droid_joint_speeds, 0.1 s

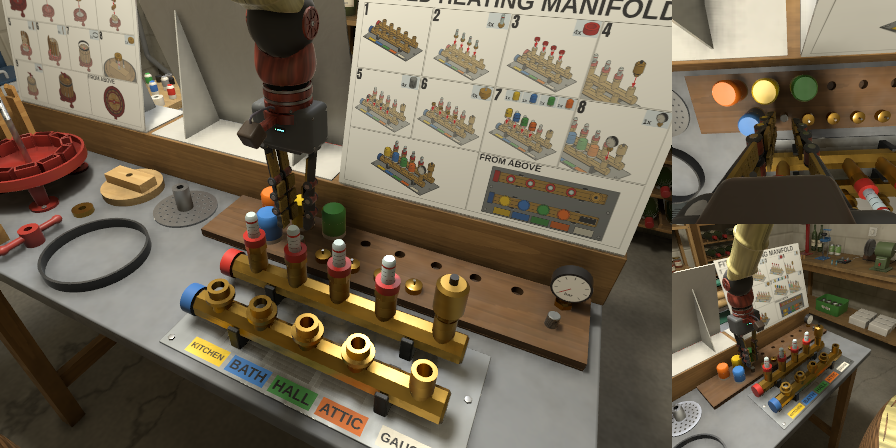R joints 15 26 36 82 0 36 0, 605 -156 932, -1 0 -100, -27 -96 0, 25. Torso joints 325. Base. Camera 86 -332 1322, 78 17 -60, 21 -98 -2

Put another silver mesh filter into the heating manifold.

[-0.01, 0.02, 0.00, -0.02, 0.00, 0.00, 0.01, 0.81, 0.000, 0.000, 0.000, 0.00]
